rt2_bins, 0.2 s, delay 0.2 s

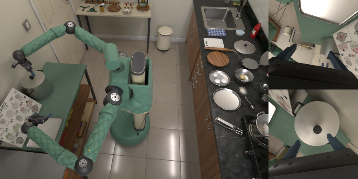R 850 36 1055, 0 0 -100, 81 -59 0, 92. L 636 391 961, 3 -85 -53, 100 4 0, 110. Base. Camera -199 1069 2274, 7 -60 -80, -100 -9 -2

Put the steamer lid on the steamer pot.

0 110 128 133 128 128 128 0 128 128 128 128 128 128 1 128 128 128
